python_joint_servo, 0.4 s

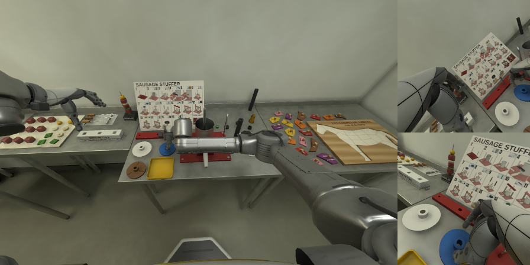R joints 59 20 -76 95 28 -59 87, 620 152 58, -9 33 -94, 97 26 0, 33, tips 13 17 134, 16 85 135, 7 47 80, -11 43 72. L joints 43 105 -46 135 63 -39 51, 556 380 314, 17 -5 -98, -95 25 -17, 104, tips 9 10 133, 25 -112 135, 6 -113 135, -11 -113 131. Torso joints 798. Base. Head -3 46. Camera 136 -1 637, 69 -4 -72, -5 -100 0
right.servo_j([1.027, 0.349, -1.323, 1.654, 0.483, -1.025, 1.516])
right.gripper.move(0.033)
right.move_thumb(0.013, 0.017, 0.134)
right.move_index(0.016, 0.085, 0.135)
right.move_middle(0.007, 0.047, 0.080)
right.move_ring(-0.011, 0.043, 0.072)
left.servo_j([0.747, 1.840, -0.800, 2.363, 1.102, -0.682, 0.886])
left.gripper.move(0.104)
left.move_thumb(0.009, 0.010, 0.133)
left.move_index(0.025, -0.112, 0.135)
left.move_middle(0.006, -0.113, 0.135)
left.move_ring(-0.011, -0.113, 0.131)
torso.move(0.798)
base.move(0.000, 0.000, 0.000)
head.move(-0.054, 0.803)

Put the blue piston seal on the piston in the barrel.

right.servo_j([1.017, 0.347, -1.325, 1.647, 0.470, -1.018, 1.517])
right.move_ring(-0.011, 0.043, 0.071)
base.move(0.000, 0.000, -0.001)
